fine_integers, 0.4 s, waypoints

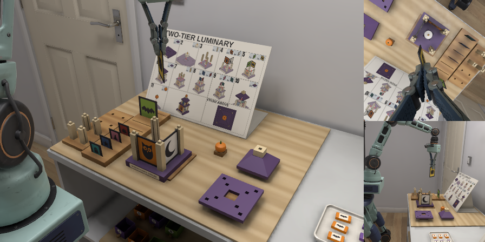R 511 35 1145, 0 0 -100, -75 66 0, 1. Base. Camera -156 -507 1447, 69 50 -53, 57 -82 -3
51091,3526,114477,12906,-28619,60,82,0,0,0

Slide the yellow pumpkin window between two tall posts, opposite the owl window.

50931,2548,109648,18921,-25038,29,0,-16,-2,-1
